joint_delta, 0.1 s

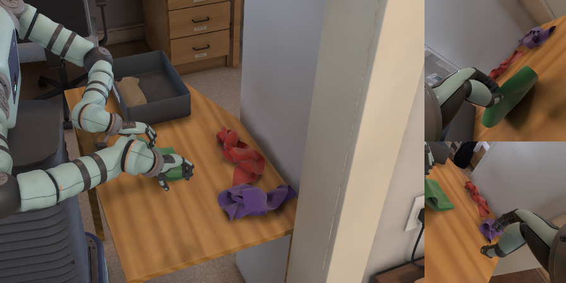R joints 21 89 -24 115 86 -40 22, 478 -349 953, 15 8 -99, 89 42 17, 44, tips 13 11 104, 18 68 105, 3 68 105. L joints 67 3 -79 95 52 -134 147, 428 -114 883, 34 3 -94, -94 -8 -34, 1, tips 14 -35 103, 17 -48 105, 4 -49 104. Torso joints 255. Base. Camera 367 -1332 1877, 16 76 -63, 98 -20 0

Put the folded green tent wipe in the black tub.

R500500500500500500500501t500501500i500499500m500500500 L524520545516531495470499t501485494i499512495m499504498
